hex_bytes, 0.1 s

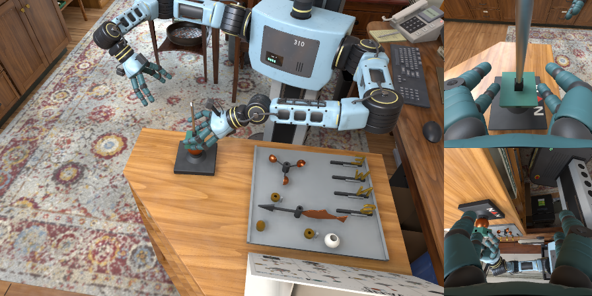R -217 666 850, 61 76 -21, 33 0 94, 112, tips 19 -66 131, 19 66 131, -19 66 131, -19 -66 131. L -82 680 652, -84 53 8, 9 -1 100, 75, tips 18 46 131, 19 -45 131, -19 -37 133, -19 39 133. Base. Camera 1584, 1 75 66, 100 -1 0

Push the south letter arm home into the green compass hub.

8008008008008008000008008008008008008008008008008008008007FF7FD7868008008005A78008008008008008008007F2800800800800800800800
